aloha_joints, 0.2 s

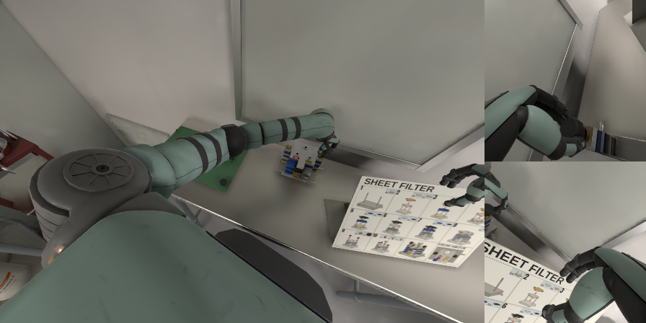R joints 118 84 -123 126 80 -55 90, 444 -270 337, 0 -1 -100, 100 1 0, 45, tips 13 10 104, 18 67 105, 3 68 105. L joints 61 13 -49 58 62 -66 33, 594 -16 162, 0 1 -100, -84 54 0, 27, tips 14 -18 104, 18 -57 105, 3 -58 105. Torso joints 441. Base. Head 33 54. Camera 56 38 674, 50 32 -81, 54 -84 0
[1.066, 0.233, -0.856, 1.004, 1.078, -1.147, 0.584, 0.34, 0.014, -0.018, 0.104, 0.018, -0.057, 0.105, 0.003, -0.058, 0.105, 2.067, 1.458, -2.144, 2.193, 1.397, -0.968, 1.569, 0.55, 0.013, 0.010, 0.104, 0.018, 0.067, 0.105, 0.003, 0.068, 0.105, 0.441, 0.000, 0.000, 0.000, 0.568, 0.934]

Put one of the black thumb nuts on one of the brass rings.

[1.068, 0.235, -0.852, 1.001, 1.092, -1.151, 0.573, 0.38, 0.013, -0.016, 0.104, 0.018, -0.060, 0.105, 0.003, -0.060, 0.105, 2.067, 1.458, -2.144, 2.193, 1.397, -0.969, 1.570, 0.56, 0.013, 0.011, 0.104, 0.018, 0.067, 0.105, 0.003, 0.068, 0.105, 0.441, 0.000, 0.000, 0.000, 0.567, 0.934]
